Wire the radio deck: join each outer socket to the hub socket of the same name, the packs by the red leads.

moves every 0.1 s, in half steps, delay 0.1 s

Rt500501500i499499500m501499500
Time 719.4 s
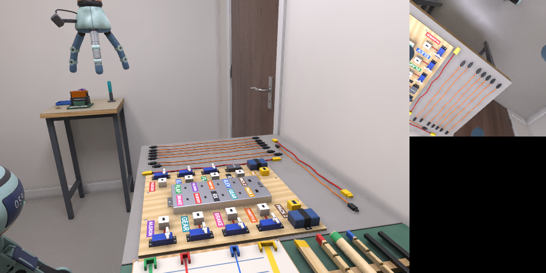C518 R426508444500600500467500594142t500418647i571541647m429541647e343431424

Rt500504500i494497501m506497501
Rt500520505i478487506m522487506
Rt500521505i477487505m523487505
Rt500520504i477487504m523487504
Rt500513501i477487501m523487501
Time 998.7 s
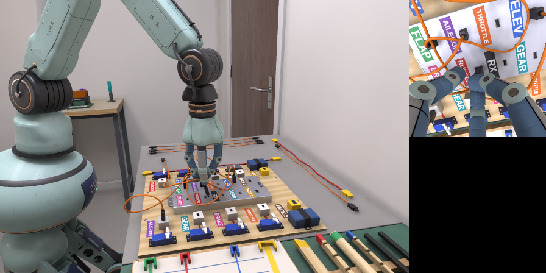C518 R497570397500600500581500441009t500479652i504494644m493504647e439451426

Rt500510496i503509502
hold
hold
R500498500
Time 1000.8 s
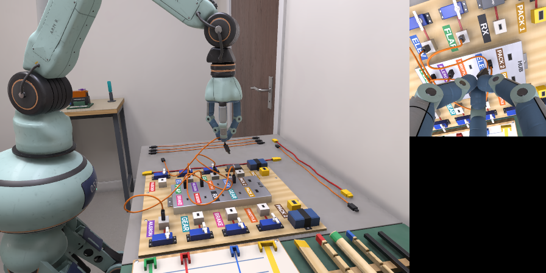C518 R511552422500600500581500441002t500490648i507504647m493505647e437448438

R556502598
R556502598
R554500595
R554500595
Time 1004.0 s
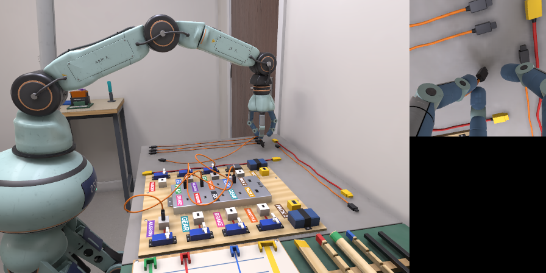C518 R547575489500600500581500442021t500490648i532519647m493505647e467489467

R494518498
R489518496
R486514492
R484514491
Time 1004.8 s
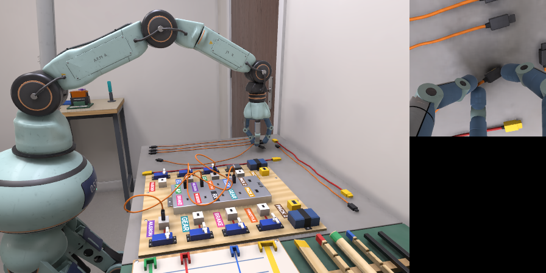C518 R543582487500600500581500442021t500491648i532519647m493505647e466486466

hold
hold
Rt500491499m490505500
Rt500486499m490505499
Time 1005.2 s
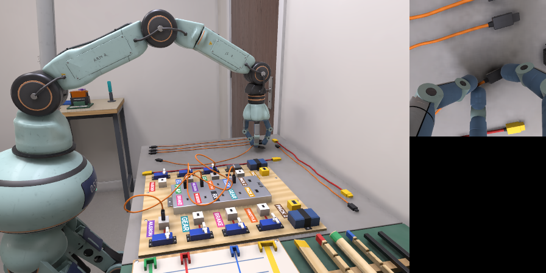C518 R543582487500600500581500442021t500491647i532519647m493505647e466486466

Rt500486499m490505499
Rm491505500
Rm494503501
hold
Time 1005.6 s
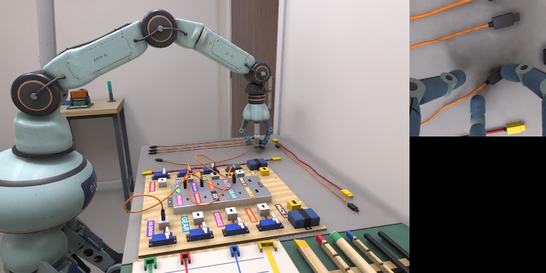C518 R543582487500600500581500442039t500476646i532519647m481511646e466486466

hold
hold
hold
R502488501
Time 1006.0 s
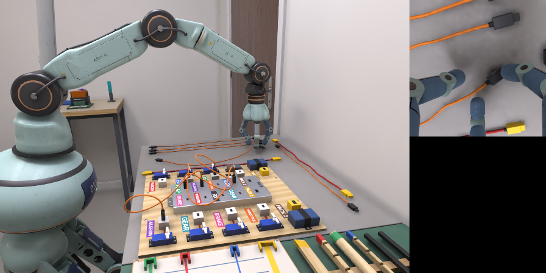C518 R543582487500600500581500442041t500476646i532519647m479512647e466486466

R504474501
R507468503500498500500
R511472504
R509482504
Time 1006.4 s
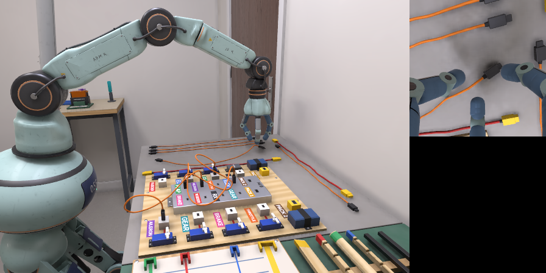C518 R544577487500600500582500442041t500476646i532519647m479512647e465485466

hold
hold
hold
hold
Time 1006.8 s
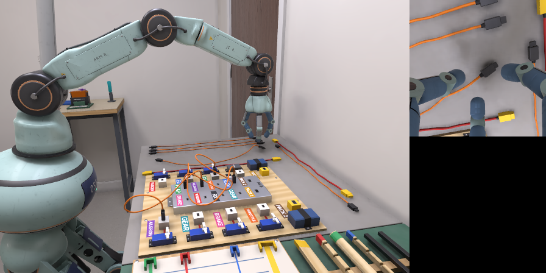C518 R545576487500600500582500442041t500476646i532519647m479512647e465485466

hold
hold
hold
hold
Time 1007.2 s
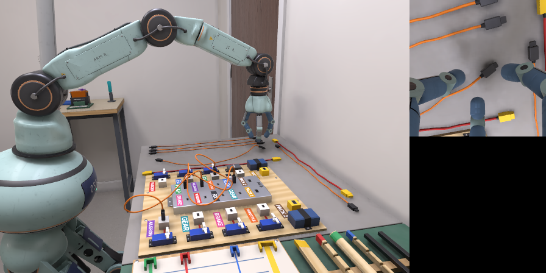C518 R545576487500600500582500442041t500476646i532519647m479512647e465485466

hold
hold
hold
hold
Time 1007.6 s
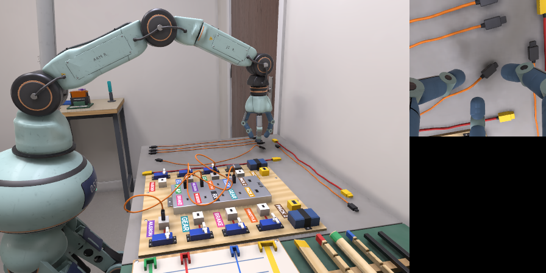C518 R545576487500600500582500442041t500476646i532519647m479512647e465485466

hold
hold
hold
Rt500507500m506497500
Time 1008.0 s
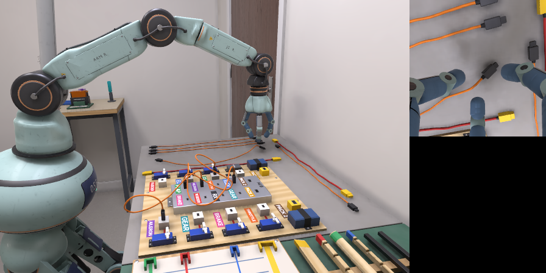C518 R545576487500600500582500442041t500476646i532519647m479512647e465485466

Rt500511500m509495500
hold
hold
hold
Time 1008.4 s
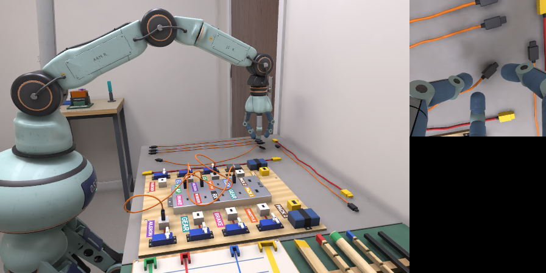C518 R545576487500600500582500442029t500486646i532519647m486508647e465485466

hold
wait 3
R499516491500482500500
R501530481500466500500
R502536479500464500500
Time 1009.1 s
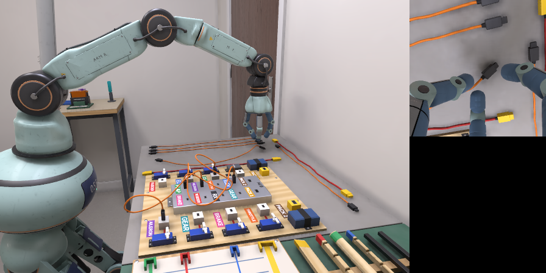C518 R545577487500600500585500447027t500487646i532519647m488507647e466485466

R502534484500470500500
R500530489500484500500
R500524496
R500514500
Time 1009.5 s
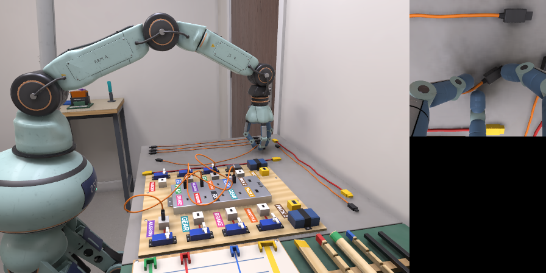C518 R545584483500600500594500466027t500487646i532519647m488507647e467488464

R500506500500500500500
hold
R500502500
Rt500505500i501500500m505497500
hold
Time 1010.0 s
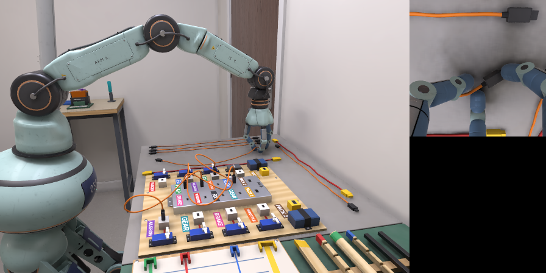C518 R545586483500600500594500466027t500487646i532519646m488507647e468489464

Rt500505500m508495499
Rm509494498
Rt500501500i500500501m509495498
hold
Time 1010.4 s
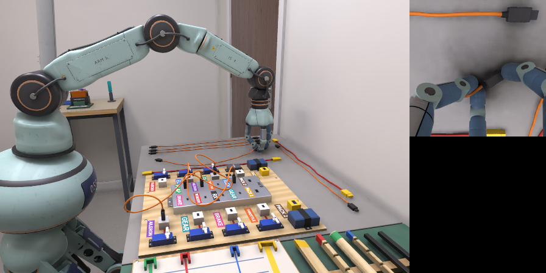C518 R545586483500600500594500466020t500491647i533519646m494503647e468489464

Ri499500501m502499499
Rm499501499
Ri498500500m497502499
Rm497501500
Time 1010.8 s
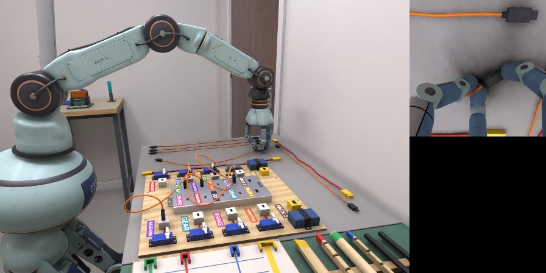C518 R545586483500600500594500466019t500491647i533519647m496503647e468489464

Ri499500499m498500500
hold
Rt500502500
R500500500500500500500t500503499i500499499
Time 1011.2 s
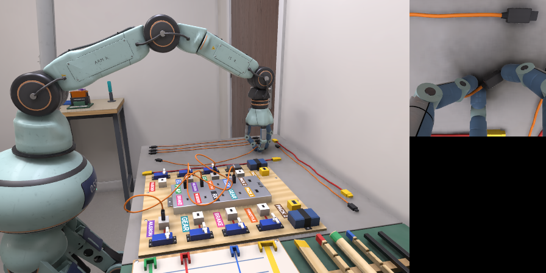C518 R545586483500600500594500466020t500491647i532519646m494505647e468489464

R499490497505502493500t500504499i501499500
R497476497514504482500t500502499
R493468497524506467500t500501500
R489468496533510455500t500499500
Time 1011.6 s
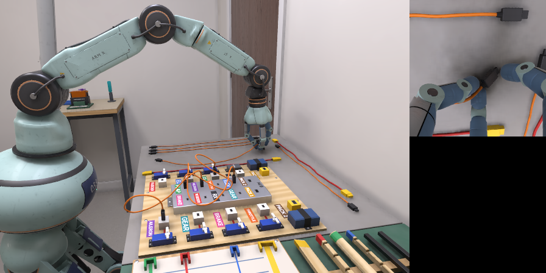C518 R545583483510599508593494464019t500493647i533518646m493505647e465483462

R490474492528510462500
R495484491519506475500
R500492496513504484500
R499492497512504486500
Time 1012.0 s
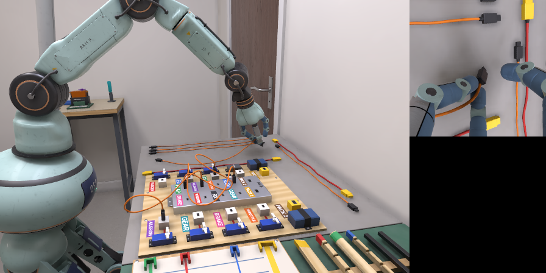C518 R544578483534591524587479456020t500492647i533518646m493505647e457468457

R497494497508502490500
hold
hold
hold
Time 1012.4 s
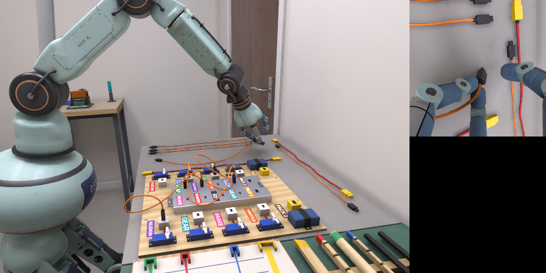C518 R544577482540587528586476454020t500492647i533518646m493505647e455465455

hold
hold
hold
hold
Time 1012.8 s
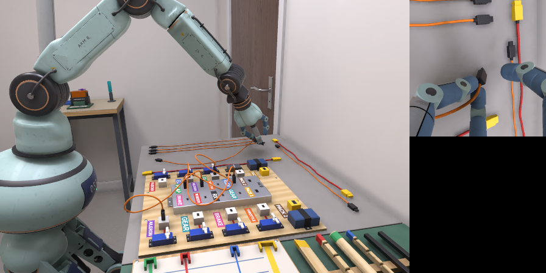C518 R544577482540587528586476454020t500492647i533518646m493505647e455465455

hold
Ri493497501
Ri491495503
Ri491495503
